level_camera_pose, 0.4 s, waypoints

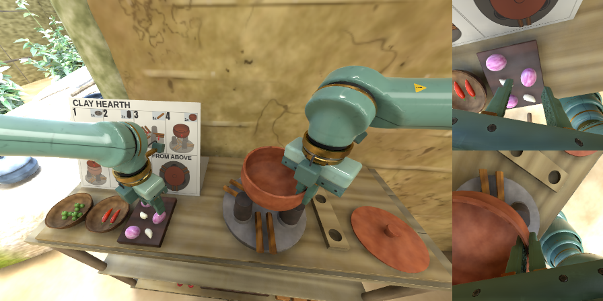R 169 303 195, 5 100 -5, 64 -7 -77, 6. L -194 387 222, -1 100 -1, 86 0 -50, 46. Base. Head 5 41. Camera 1283, 0 66 75, 100 0 0
R542576299505600495564493423006 L451597306499600499586500450046 B500500500 E500500

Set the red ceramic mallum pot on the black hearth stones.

R542578298504600495564494423028 L452597305
